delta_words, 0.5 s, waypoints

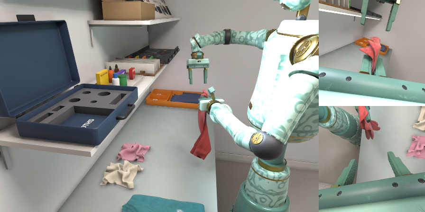R 211 337 1165, 5 96 -27, -99 0 -17, 70. L 227 390 1063, -16 0 99, 99 -1 16, 4. Base. Camera 1606, 0 38 92, 100 0 0

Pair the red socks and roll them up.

R right 10 down 46 away 16 tipnear 11 cw 6 L right 0 tipaway 5 tipright 31 close 4
